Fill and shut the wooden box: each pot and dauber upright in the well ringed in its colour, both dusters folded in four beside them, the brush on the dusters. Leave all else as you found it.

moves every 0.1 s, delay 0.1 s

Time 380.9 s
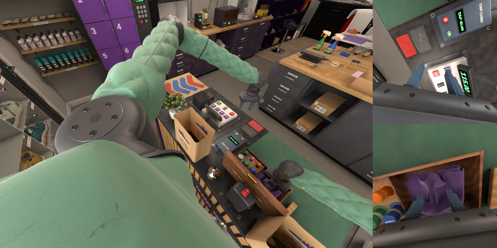C550 R608698307499600502555502417055e661593203 L593658414500600500400500500051e478547416 E555550

R497501501
R498501501500500500505
R498501501
R498501501500501500506
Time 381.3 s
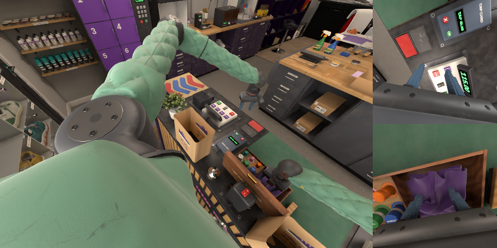C550 R607698308499600501555502417066e661593204 L593658414500600500400500500051e478547416 E555550

R497502501
R498502501
hold
R499501499
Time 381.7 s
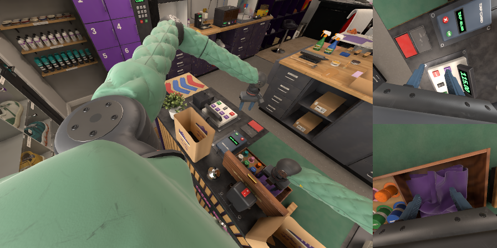C550 R606698309499600501555501416071e661594205 L593658414500600500400500500051e478547416 E555550

hold
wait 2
R499495499
R499492499501499500500
R500490499
